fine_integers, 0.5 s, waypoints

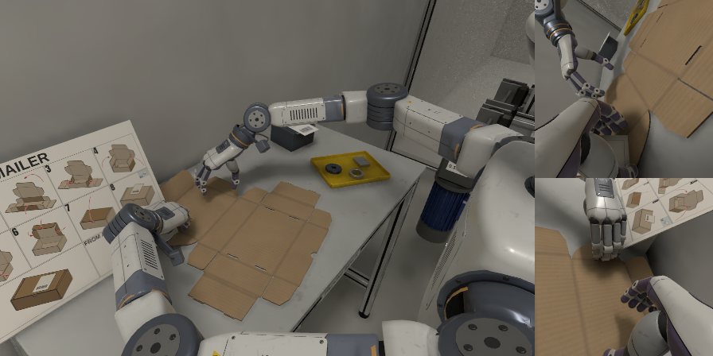R 688 -151 59, 1 0 -100, 61 80 1, 69, tips 15 5 125, 21 89 125, 4 89 125, -12 90 121, -28 91 109. L 688 31 20, 32 -22 -92, 2 97 -23, 52, tips 10 -16 123, 21 -82 126, 4 -84 125, -12 -85 122, -26 -89 108. Base. Camera 171 492 675, 41 -71 -57, -84 -54 7
68828,-15069,5932,10038,29712,105,6873,1496,526,12450,2127,8890,12545,405,8909,12521,-1214,8964,12147,-2779,9117,10856,68800,3087,1968,-313,27923,-3247,5177,960,-1611,12324,2073,-8153,12570,402,-8424,12514,-1225,-8543,12176,-2580,-8922,10817,0,0,0

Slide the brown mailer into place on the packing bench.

74978,-14307,7544,16408,26416,597,6970,1524,431,12446,2124,8870,12541,406,8940,12523,-1218,8945,12148,-2776,9119,10876,68932,2729,1749,-1079,28025,-1592,6893,2151,-32,12390,2070,-8457,12561,395,-8395,12496,-1295,-8471,12107,-2989,-8359,11026,-3,2,0
